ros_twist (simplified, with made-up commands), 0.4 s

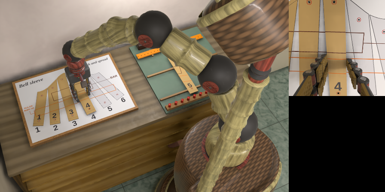R 638 243 37, 0 0 -100, -23 -97 0, 42. Base. Camera -182 636 1291, 42 -39 -82, -66 -75 3

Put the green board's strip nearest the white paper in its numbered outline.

twist: {linear: {x: -0.002, y: -0.004, z: 0.050}, angular: {x: 0.00, y: -0.02, z: 0.00}}
gripper: {position: 0.046}
cmd_vel: {linear: {x: 0.000, y: 0.000}, angular: {z: 0.000}}
